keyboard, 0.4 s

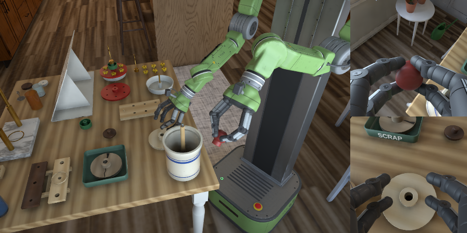R -81 737 809, -64 70 -32, -44 0 90, 47, tips 18 -31 147, 18 32 146, -18 31 147, -18 -32 146. L 101 508 499, -51 69 -52, -77 -9 64, 5, tips 21 9 144, 18 -12 144, -18 -11 144, -18 13 144. Base. Camera 831, -3 66 75, 100 4 0

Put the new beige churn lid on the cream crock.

R> a14 f36 s8 x1 L> x5
